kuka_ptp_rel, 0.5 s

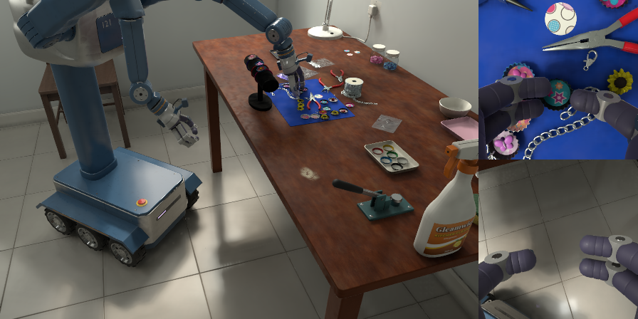R joints 126 -14 121 153 -42 -77, 552 -102 697, 57 33 -75, 50 -87 0, 37, tips 0 -28 130, 12 26 131, -12 26 131. L joints 109 -1 46 -10 -43 110, 777 243 761, 33 12 -94, 22 -97 -5, 19, tips 0 19 130, 12 -14 129, -12 -20 131. Torso joints 572. Camera 1230 -1018 1411, -40 71 -58, 88 48 -2

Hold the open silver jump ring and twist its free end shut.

R: GRIP(36.5)
L: PTP_REL {A1 -0.03, A2 0.00, A3 -0.06, A4 0.00, A5 -0.03, A6 -0.01}
L: GRIP(27.1)
L: SET_thumb({thumb_x 0.0, thumb_y 3.2, thumb_z -0.2})
L: SET_index({index_x 0.0, index_y -5.9, index_z 1.6})
L: SET_middle({middle_x 0.0, middle_y -0.8, middle_z 0.0})
